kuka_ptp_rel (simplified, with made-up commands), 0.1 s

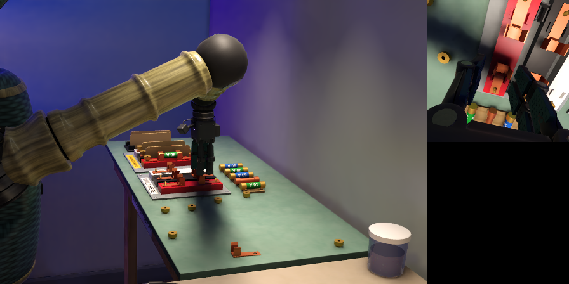R joints 116 8 65 92 -64 -71 -99, 707 164 82, 0 -1 -100, 13 99 -1, 47. Torso joints 562. Base. Camera -18 -1398 621, 42 87 -26, 90 -43 3

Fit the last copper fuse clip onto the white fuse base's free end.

PTP_REL {A1 0.89, A2 2.37, A3 -0.34, A4 2.49, A5 -0.30, A6 -0.06, A7 0.26}
SET_torso({t1 -1.4})
